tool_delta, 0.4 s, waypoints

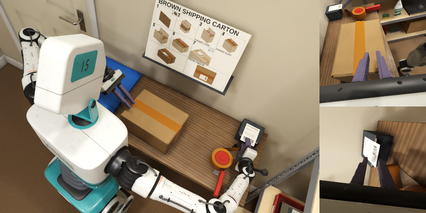R 551 1195 559, 32 47 82, -22 88 -41, 30. L -43 1093 695, 64 65 -41, -54 0 -84, 20. Base. Camera 1293, 8 84 53, 100 -9 0

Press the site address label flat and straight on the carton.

R513500524500500500500 L500500500 B500500500
